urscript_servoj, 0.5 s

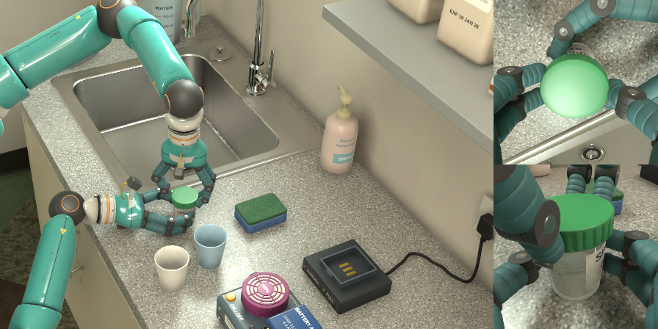R joints 71 3 -62 104 -21 -74 150, 474 238 941, 83 52 -21, 53 -85 1, 38, tips 0 -29 145, 12 26 145, -12 26 146. L joints -48 140 81 99 -68 83 -122, 474 240 979, 1 0 -100, -99 -16 -1, 46, tips 0 32 145, 12 -30 146, -12 -31 146. Torso joints 412. Camera 859 -858 2015, -18 75 -63, 96 27 5
servoj([1.2452, 0.0480, -1.0864, 1.8171, -0.3733, -1.2976, 2.6213]) # right
rq_move(177) # right
set_thumb([0.000, -0.029, 0.145]) # right
set_index([0.012, 0.026, 0.145]) # right
set_middle([-0.012, 0.026, 0.146]) # right
servoj([-0.8461, 2.4486, 1.4121, 1.7361, -1.1905, 1.4532, -2.1321]) # left
rq_move(163) # left
set_thumb([0.000, 0.032, 0.145]) # left
set_index([0.012, -0.030, 0.146]) # left
set_middle([-0.012, -0.031, 0.146]) # left
set_torso([0.412])

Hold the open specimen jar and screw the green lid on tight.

servoj([1.2437, 0.0573, -1.0868, 1.8244, -0.3643, -1.2869, 2.6187]) # right
rq_move(157) # right
set_thumb([0.000, -0.035, 0.146]) # right
set_index([0.012, 0.031, 0.146]) # right
set_middle([-0.012, 0.032, 0.146]) # right
servoj([-0.8338, 2.4490, 1.3971, 1.7349, -1.1852, 1.4491, -2.0460]) # left
rq_move(143) # left
set_thumb([0.000, 0.037, 0.145]) # left
set_index([0.012, -0.036, 0.146]) # left
set_middle([-0.012, -0.037, 0.146]) # left
